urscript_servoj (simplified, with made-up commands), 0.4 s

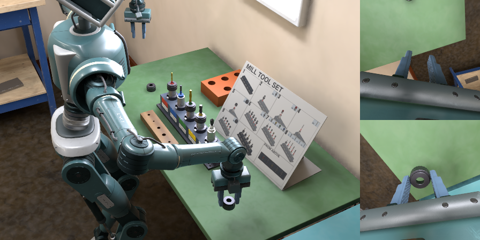R joints 87 81 -103 95 -92 74 -74, 400 -483 909, 0 -1 -100, 100 -3 0, 41. L joints 114 109 -103 128 -90 103 -88, 258 449 1027, -1 0 -100, -95 30 1, 34. Torso joints 432. Base. Camera 35 -1441 2014, 17 77 -61, 98 -21 0
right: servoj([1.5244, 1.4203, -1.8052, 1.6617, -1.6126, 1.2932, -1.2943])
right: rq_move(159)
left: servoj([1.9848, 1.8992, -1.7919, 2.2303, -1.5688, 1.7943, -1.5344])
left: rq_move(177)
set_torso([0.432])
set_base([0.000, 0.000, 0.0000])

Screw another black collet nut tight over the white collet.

right: servoj([1.5951, 1.4036, -1.7283, 1.7802, -1.5959, 1.4438, -1.4601])
right: rq_move(185)
